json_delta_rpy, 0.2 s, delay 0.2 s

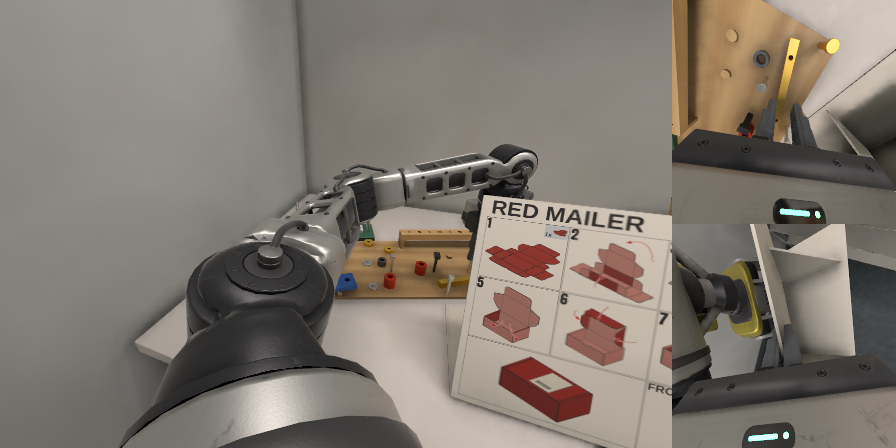R 242 -111 174, -46 35 -81, 87 0 -49, 3. L 486 423 76, 0 0 -100, -9 -100 0, 20. Base. Head 74 29. Camera 66 87 405, 25 84 -48, 96 -28 0

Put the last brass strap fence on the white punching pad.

{"right": {"grip": 0.00}, "left": {"position": {"x": 0.5, "y": 0.8, "z": -18.1}, "rotation": {"roll": 0.0, "pitch": 0.0, "yaw": 0.5}}}
